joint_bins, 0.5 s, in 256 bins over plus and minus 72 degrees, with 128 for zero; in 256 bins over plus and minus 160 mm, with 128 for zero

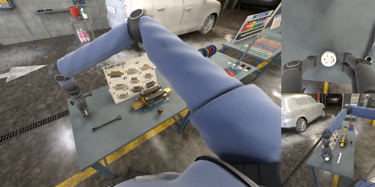R joints 100 -5 -113 92 -66 8 -13, 662 238 37, 0 0 -100, -94 -34 0, 44, tips 0 -34 177, 15 33 178, -15 33 178. Torso joints 720. Base. Head -15 46. Camera 135 -22 697, 67 -18 -72, -26 -97 0

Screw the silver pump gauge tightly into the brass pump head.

128 128 128 128 128 128 128 43 128 139 124 128 121 126 128 121 126 128 128 128 128 128 128
